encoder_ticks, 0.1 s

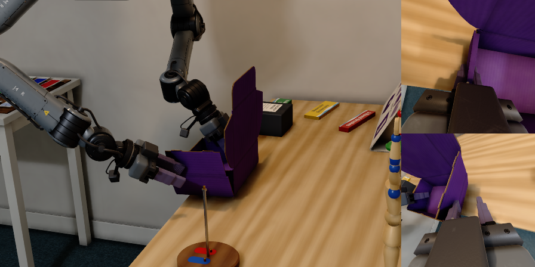R joints -52 27 -5 109 -13 8 23, 228 -220 95, 72 47 -51, 38 -88 -27, 40. L joints -3 27 -79 98 54 -50 32, 270 90 29, 57 0 -82, 1 -100 1, 13. Torso joints 689. Base. Camera 809 -1534 730, -34 87 -35, 94 35 -5
1454,2357,1994,3288,1899,2137,2312,40,2017,2357,1154,3161,2664,1480,2411,13,689,0,0,2048

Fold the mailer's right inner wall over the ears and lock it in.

1477,2369,2001,3367,1863,1969,2398,58,2019,2356,1150,3160,2668,1482,2403,4,689,0,0,2048
